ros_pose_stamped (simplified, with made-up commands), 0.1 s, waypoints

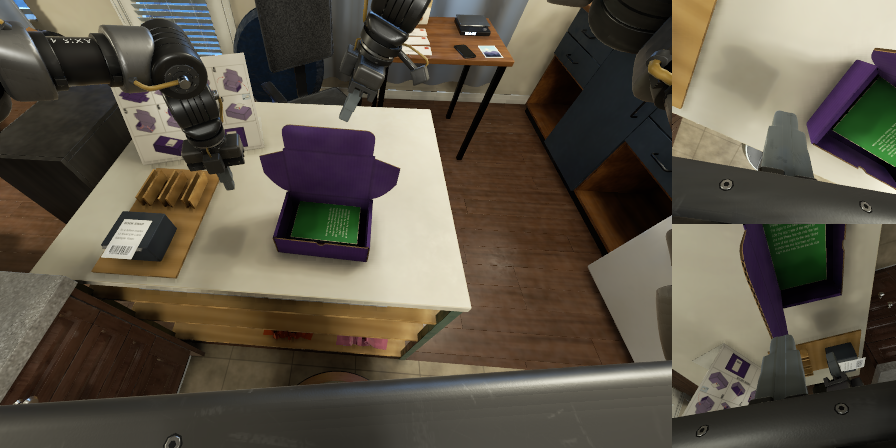R 623 -53 350, 6 36 -93, -98 18 1, 0. L 589 221 198, 1 0 -100, 15 -99 0, 0. Base. Camera 123 -3 679, 57 -3 -82, -6 -100 0
right_pose: {position: {x: 0.6226, y: -0.0529, z: 0.3500}, orientation: {x: -0.627, y: 0.756, z: 0.122, w: 0.142}}
right_gripper: {position: 0.0000}
left_pose: {position: {x: 0.5887, y: 0.2214, z: 0.1982}, orientation: {x: -0.997, y: -0.074, z: -0.007, w: 0.000}}
left_gripper: {position: 0.0000}
base: {forward: 0.0000, left: 0.0000, turn_left: 0.000}

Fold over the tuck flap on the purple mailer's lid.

right_pose: {position: {x: 0.6422, y: -0.0096, z: 0.3398}, orientation: {x: -0.627, y: 0.757, z: 0.116, w: 0.140}}
left_pose: {position: {x: 0.6020, y: 0.2244, z: 0.2041}, orientation: {x: -0.971, y: -0.238, z: -0.003, w: 0.000}}
